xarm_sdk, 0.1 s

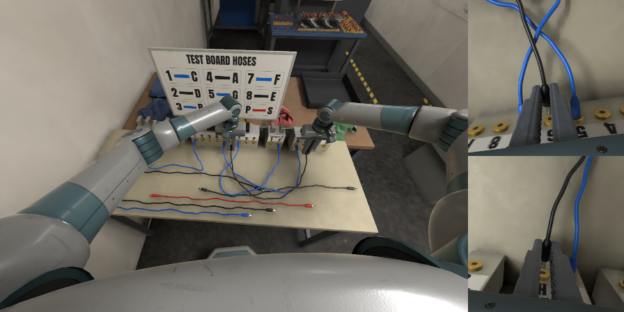R 592 -407 62, 1 0 -100, 15 99 0, 12. L 646 -39 61, 0 0 -100, 15 99 0, 12. Base. Head -5 56. Camera 128 -9 764, 55 -5 -83, -9 -100 0
right.set_servo_cartesian([591.8, -407.2, 61.6, 180.0, 0.3, 171.1])
right.set_gripper_position(81)
left.set_servo_cartesian([646.5, -39.3, 61.0, -180.0, 0.2, 171.2])
left.set_gripper_position(81)
base.move(0.0, 0.0, 0.0)
head.move(-5.0, 56.0)

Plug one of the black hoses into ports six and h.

right.set_servo_cartesian([595.1, -406.4, 61.2, 180.0, 0.3, 171.1])
right.set_gripper_position(1)
left.set_servo_cartesian([651.8, -38.7, 61.8, -180.0, 0.1, 171.2])
left.set_gripper_position(1)
base.move(0.2, 0.0, 0.0)
